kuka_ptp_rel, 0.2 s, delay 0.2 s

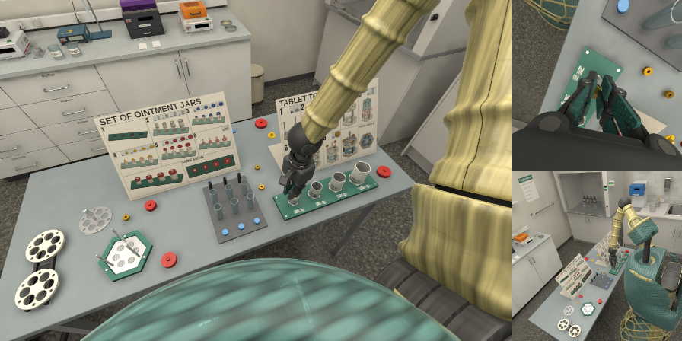R joints 141 25 3 139 -88 -20 -30, 475 -281 975, 0 1 -100, 97 24 0, 11. Torso joints 759. Base. Head -20 51. Camera 122 -26 1602, 59 -21 -78, -34 -94 0

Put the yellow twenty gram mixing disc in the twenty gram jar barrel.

PTP_REL {A1 -1.15, A2 -0.45, A3 0.11, A4 -0.36, A5 -1.61, A6 0.18, A7 1.77}
GRIP(0.0)
